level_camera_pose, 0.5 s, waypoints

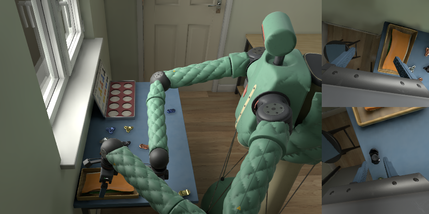R 15 1158 829, 0 100 0, -4 0 100, 44. L -217 1005 739, -26 96 -1, -5 0 100, 110. Base. Camera 1217, 1 63 78, 100 -2 0
R504789457500600500496500600044 L446751435474596499495500600110 B500500500

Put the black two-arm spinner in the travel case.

R504801457500600500496500600044
